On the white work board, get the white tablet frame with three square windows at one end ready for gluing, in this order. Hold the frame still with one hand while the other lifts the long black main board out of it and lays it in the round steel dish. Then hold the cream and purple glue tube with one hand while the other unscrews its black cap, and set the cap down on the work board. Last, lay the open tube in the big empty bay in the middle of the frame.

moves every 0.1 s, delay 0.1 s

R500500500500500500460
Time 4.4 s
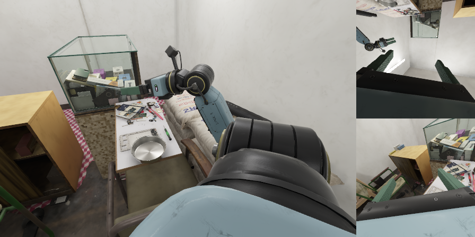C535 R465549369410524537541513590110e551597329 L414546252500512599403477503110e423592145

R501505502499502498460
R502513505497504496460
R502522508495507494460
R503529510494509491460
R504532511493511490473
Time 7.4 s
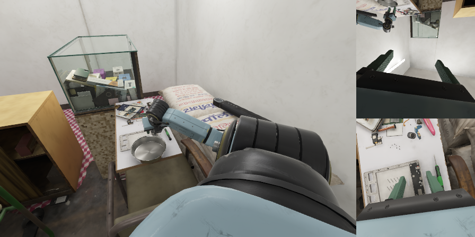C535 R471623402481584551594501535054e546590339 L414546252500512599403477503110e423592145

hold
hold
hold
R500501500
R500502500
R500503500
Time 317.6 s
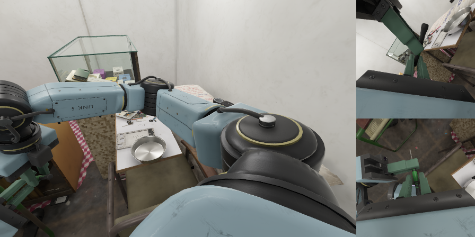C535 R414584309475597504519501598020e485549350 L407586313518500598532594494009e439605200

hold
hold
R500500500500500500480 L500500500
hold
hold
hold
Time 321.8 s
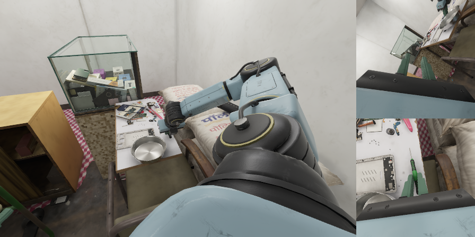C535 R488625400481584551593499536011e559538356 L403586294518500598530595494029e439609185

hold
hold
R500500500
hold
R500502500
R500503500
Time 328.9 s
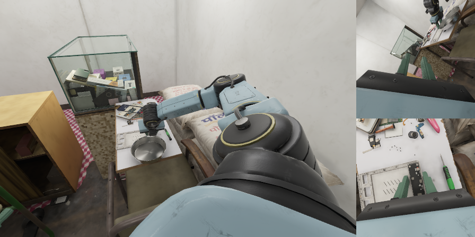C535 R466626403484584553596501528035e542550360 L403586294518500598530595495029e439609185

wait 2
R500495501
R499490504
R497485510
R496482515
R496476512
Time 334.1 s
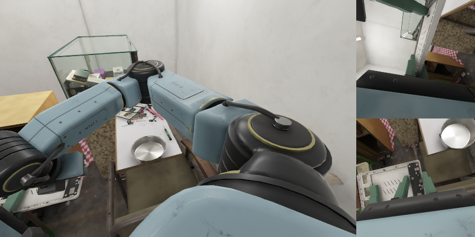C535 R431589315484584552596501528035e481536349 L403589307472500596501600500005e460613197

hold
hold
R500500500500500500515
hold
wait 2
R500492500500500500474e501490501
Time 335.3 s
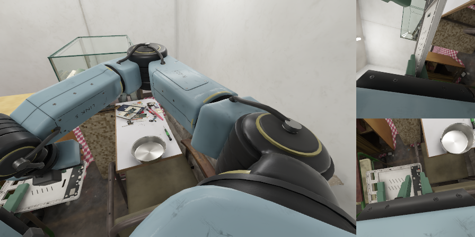C535 R431581315481585549592498539024e484525350 L403590307473500596500600500005e460613197

R499500499498482495500 L500499500
R499500499497482496500
R500500499497482496500
R500500498497482495500
R499500498497482495500
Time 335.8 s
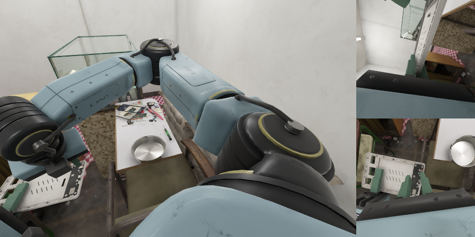C535 R430581315474589537573493568024e491525353 L403589307473500596500600500005e460613197

R500500499497482496500
R501500499498482496500
R500499498498482495500
R500499498497482495500
R500500499497482496500
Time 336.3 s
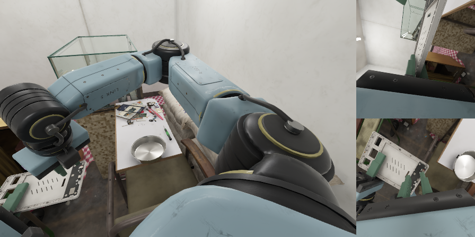C535 R430580314472593523544491589024e497526356 L403589307472500596500600500005e460613197

R501500498497482496500
R501500498498482495500
R501500498498482495500
R501499499497482496500
R501499499497482496500
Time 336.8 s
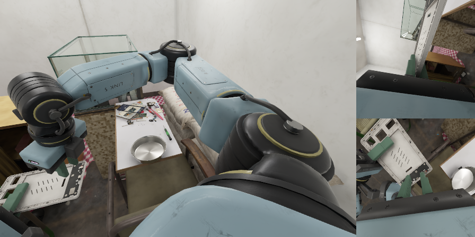C535 R431580313475596507507494600024e501527358 L403589307472500596500600500005e460613197

R502499499498482495500
R502500498498482495500
R502500499497483496500
R501505499498486497500
R500514500499492498500
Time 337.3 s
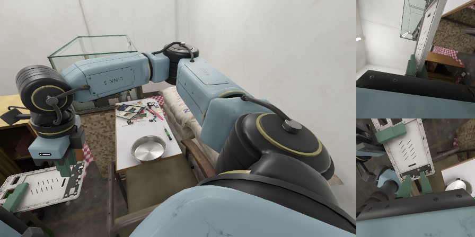C535 R432580312481598497477499597024e502529358 L403589307472500596500600500005e460613197

R500515500
R501508500500499500500
hold
R500500500
hold
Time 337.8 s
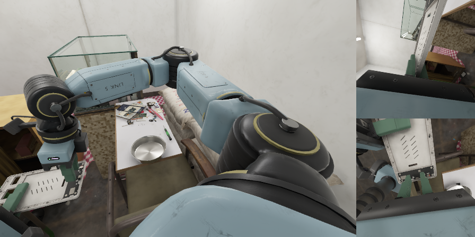C535 R432585312483598496472500596024e502530359 L403589307472500596501600500005e460613197

hold
R501505501500500499494
R502510502499500499500
R501508501
hold
hold
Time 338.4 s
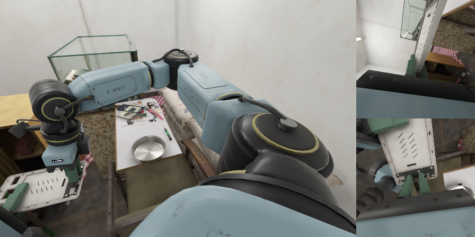C535 R432588313484599495472501596018e502532359 L403589307472500596500600500005e460613197

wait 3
R500501500
R500502500
R500503500
R500503500
R500504500
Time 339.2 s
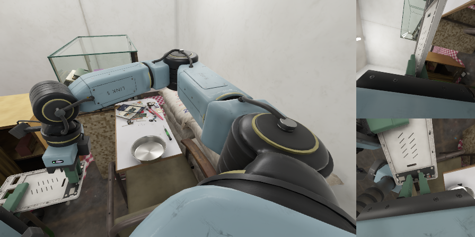C535 R432589313484599495472501596018e502532359 L403589307472500596500600500005e460613197

R500504500
R501504500
R501504500
R500499500 L500500500500500500500
hold
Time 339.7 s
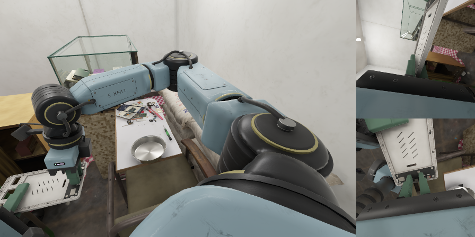C535 R432590313484599495472501596018e502533359 L403590307473501596499600499005e460613197

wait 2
L500500500
hold
R501500500
hold
R502500500500500500482
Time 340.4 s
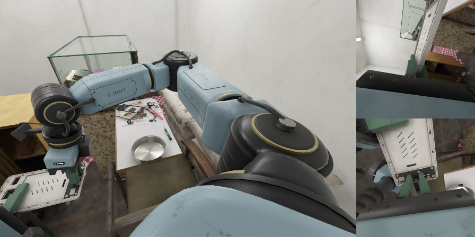C535 R432590313484599495472501596018e502533359 L403590307472501596500600499005e460613197

hold
hold
hold
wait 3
R500498500
R500496500
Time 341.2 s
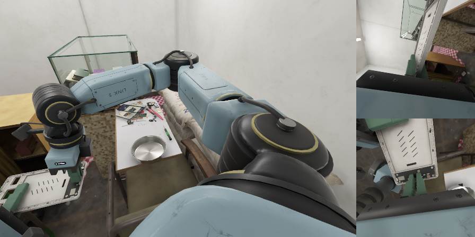C535 R433590313484599495472501596007e503533359 L403590307472501596500600499005e460613197

R500495500
R500495500
R500495500
R499496500
hold
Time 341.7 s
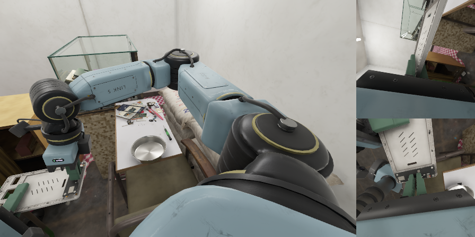C535 R433587313484599495472501596007e502532359 L403590307472501596500600499005e460613197

hold
hold
R505491506
R510484514
R518490527
R524501538
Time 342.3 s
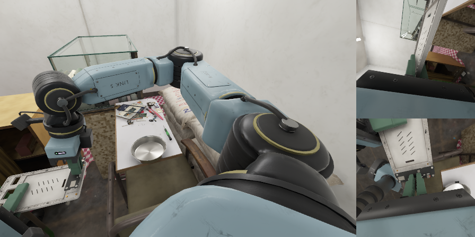C535 R436583317483598495472500596007e510531361 L403590307473501596500600499005e460613197

R528506543
R529506543
R529506544
R528507544
R528511544
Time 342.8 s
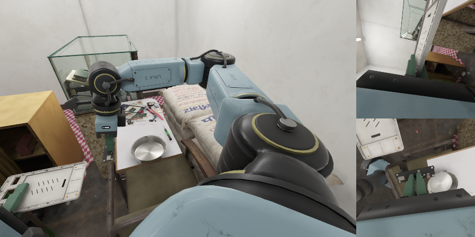C535 R451586341484598494472501596007e534535362 L403590307473501596500600499005e460613197

R527516543
R525523539
R523530535
R519535530
R516536524
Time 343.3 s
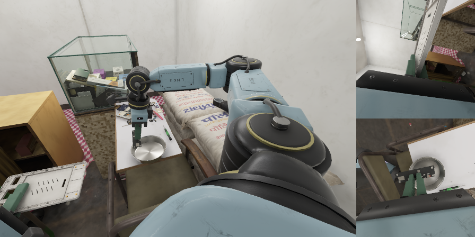C535 R466600363484599494472501596007e549538360 L403590307473501596500600499005e460613197

R512531518
R508523512
R504512506500501501500
R501504502
hold
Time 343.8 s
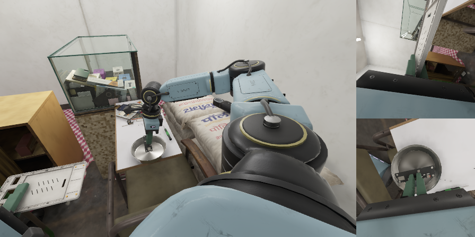C535 R470611369483598495473501596007e551539359 L403590307472501596500600499005e460613197

hold
hold
hold
R499499499
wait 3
R500512501
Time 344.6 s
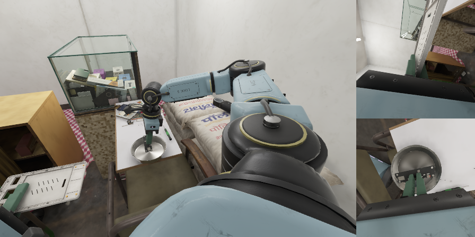C535 R470610369483598495473501596007e550539359 L403590307472501596500600499005e460613197

R501524501
R501527501
R501523501
R500513500
R500504500
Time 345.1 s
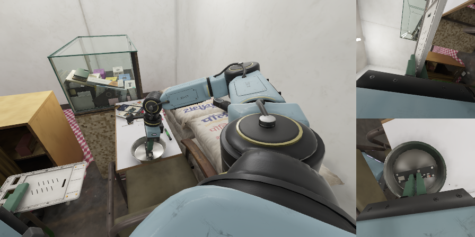C535 R470622369484599495473501596007e548541360 L403590307472501596500600499005e460613197

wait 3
R500500500
R500501500
R500503500
R500504500
R500503500
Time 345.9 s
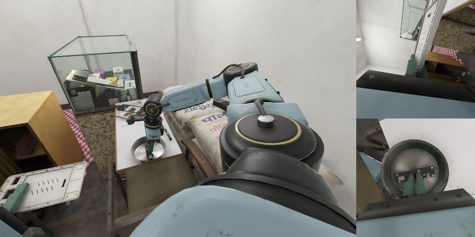C535 R470623369483598495473501596007e547541360 L403590307472501596500600499005e460613197

R500503500
R500504500
R500500500
hold
hold
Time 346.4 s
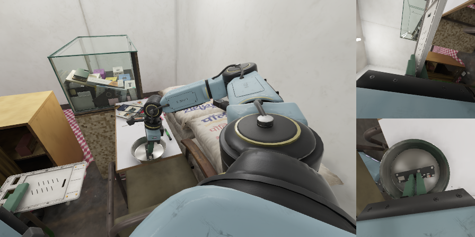C535 R470623370483598495473500596007e547541360 L403590307472501596500600499005e460613197

hold
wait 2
R500500500500500500510
R500500500500500500509
hold
R500493500
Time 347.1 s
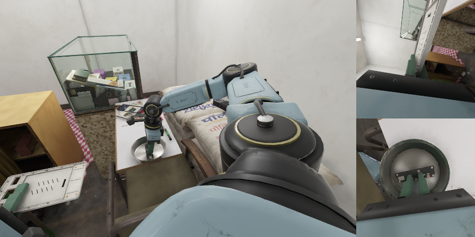C535 R470623369484599495473501596016e547541360 L403590307472501596500600499005e460613197

R500484500
R500477500
R500473499
R500475500
R500480500
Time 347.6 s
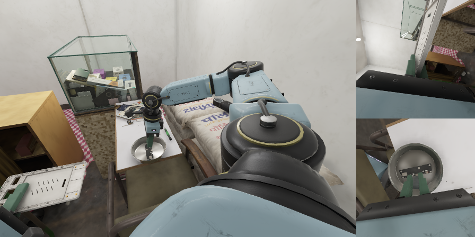C535 R470611369483598495473500596016e550539359 L403590307473501596500600499005e460613197

R500488500
R500495500
hold
hold
hold
R495490493500500500538
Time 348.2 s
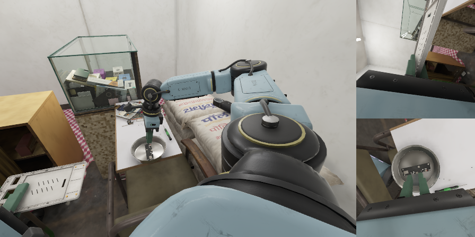C535 R470608369483598495473500596016e551539359 L403590307472501596500600499005e460613197

R490479484
R486469477
R483464473
R481462471500501500500
R480463470501503500500
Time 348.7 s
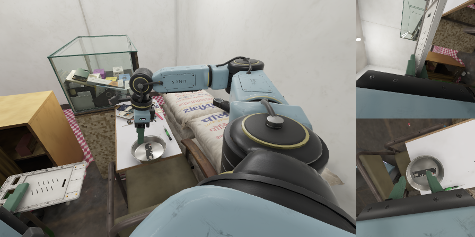C535 R462592357483598495474500596054e546537360 L403590307472501596500600499005e460613197

R479468469501508502500
R479474470501513503500
R483484476502516504500
R486493481502517504500e486495501
R488498484502518505500
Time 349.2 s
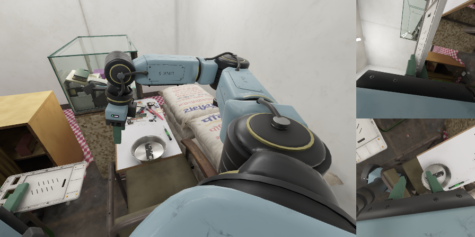C535 R452580343477597503497496600054e536535362 L403590307472501596500600499005e460613197

R488500486503518505500
R489501486502518504500
R490501487502518504500
R490500487502518505500
R490500486503518505500
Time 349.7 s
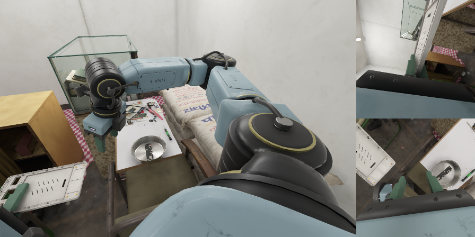C535 R446580335472595517532493595054e526535363 L403590307472501596500600499005e460613197

R490500486503517504500
R490500487502518504500
R490500487502518505500e472497496
R490500487503518505500
R491500487503518504500
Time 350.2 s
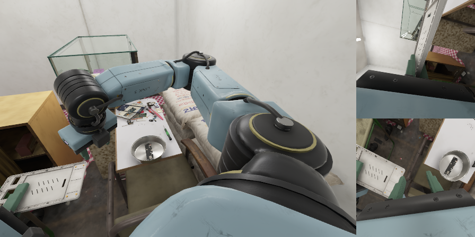C535 R440580328472591531562493578054e511534361 L403589307472501596500600499005e460613197

R491500486502517504500
R491500486502517505500
R491500486502518505500e468494488
R491500487503518504500e468483486
R491500487503517504500e469480484
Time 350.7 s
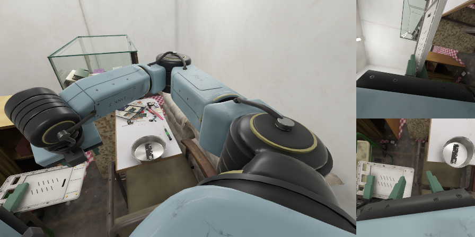C535 R435580320477587544585496553054e493531355 L403590307472501596500600499005e460613197

R492500486502517504500e472482484
R492499487502516504500e474483483
R494500490502513503500e480488486
R496500493501509503500e486490488
R498500496e494495495
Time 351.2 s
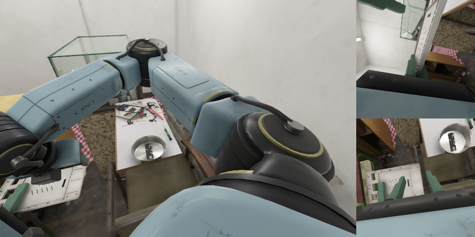C535 R432580314484584552596500529054e481523347 L403590307472501596500600499005e460613197

R499499499500501500500
hold
R500500500500500500500
hold
R500502500
R499510502e499497498
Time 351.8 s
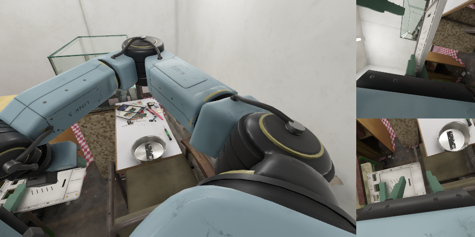C535 R431580314484584552596501528054e480523347 L403590307472501596500600499005e460613197

R499517503e498497497
R499518503e499502500
R499517503
R499510502
hold
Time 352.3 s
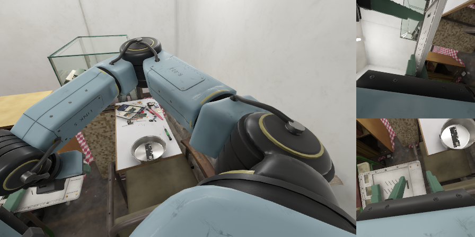C535 R431588315484584552596500528054e480524347 L403590307472501596500600499005e460613197

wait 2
R500501500
R500503500
R500504500
R500504500
R500503500
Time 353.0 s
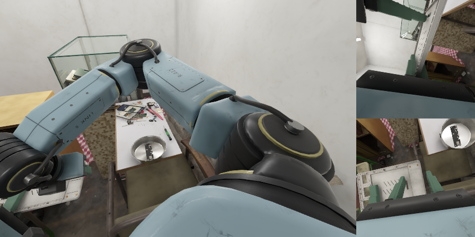C535 R431589315484584552596501528054e480525347 L403590307472501596500600499005e460613197

R500499500
hold
hold
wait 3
R500500500500500500460
R500500500500500500460
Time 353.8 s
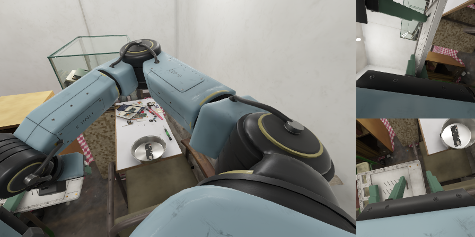C535 R431589315484584552596501528054e480525347 L403590307472501596500600499005e460613197

R500500500500500500460
R500500500500500500461
hold
hold
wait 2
L500500500500500500525
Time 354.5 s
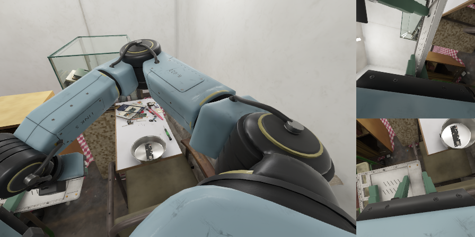C535 R431589315484584552596500528035e480525347 L403590307472501596500600499005e460613197

hold
hold
hold
L501500497
L504500486
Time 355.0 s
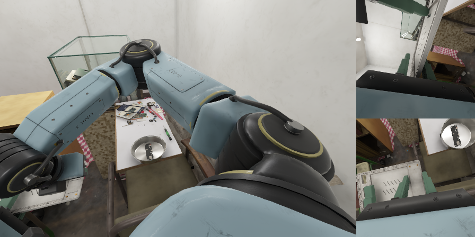C535 R431589315484584552596500528035e480525347 L403590306472501596500600499030e460613196

R500500502 L508500473
R497498513 L511500463
R494496526 L512500460
R497496538 L510499467
R503497545 L508499476
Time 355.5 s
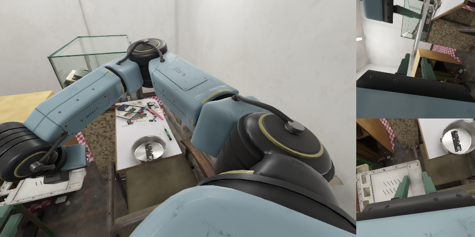C534 R429588326485584552596500528035e486525351 L408590289472501596500600499030e467617182

R512500548 L504500487
R518503548e544502519
R521504547e545503516
R521504546e544506513
R521504546500500500500e544505510
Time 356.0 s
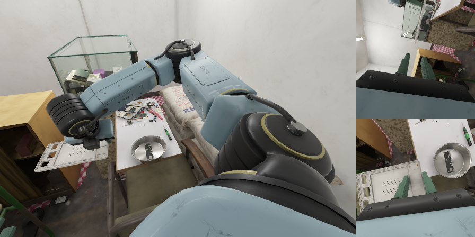C535 R438590352484584552596500528035e510527360 L409590286472501596500600499030e468617179

R521504546
R521503546
R521503546
R521504546
R521504546
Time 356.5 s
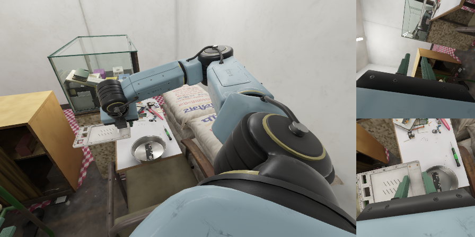C535 R452592380485584552596500528035e531531362 L409589286472501596500600499030e468617179

R521504547
R521504547
R521504546
R520508543
R516522535e507503498
